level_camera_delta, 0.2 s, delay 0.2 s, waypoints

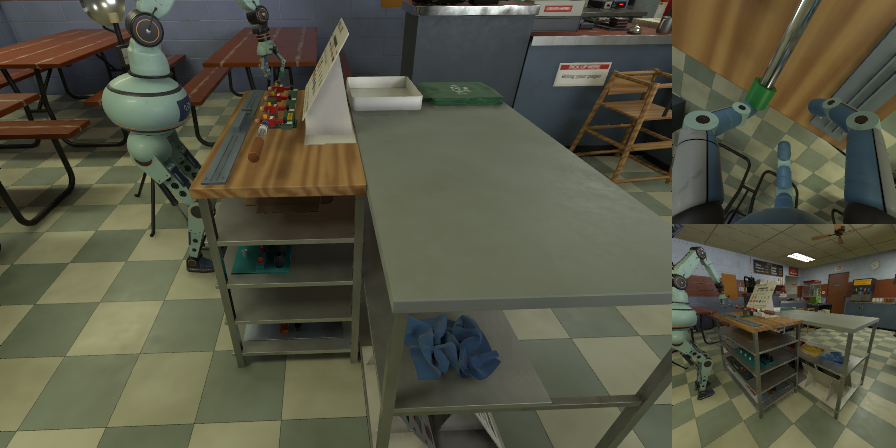R -300 427 1897, 18 98 2, -98 18 -5, 64, tips 0 -41 147, 35 20 147, -35 20 146. Base. Camera 1332, 0 56 83, 100 0 0

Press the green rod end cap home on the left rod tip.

R500501499500503501499t500500500i500500500m500500500 B500500499
